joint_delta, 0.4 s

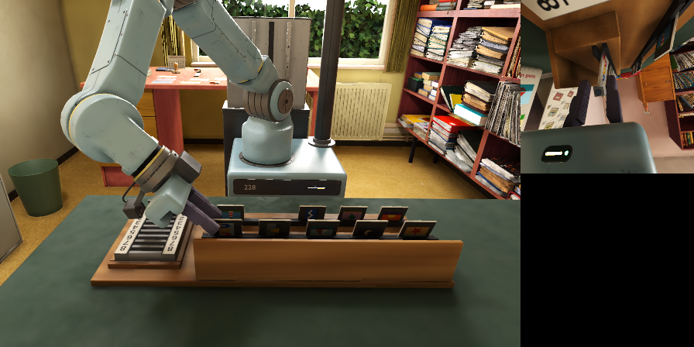R joints 41 45 25 93 5 77 -148, 562 -99 86, -1 71 -70, -100 -1 0, 25. Torso joints 493. Base. Camera 995 -36 355, -91 2 -42, 1 100 2

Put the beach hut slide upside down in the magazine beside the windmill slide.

R501499500502500499499476 B500500500
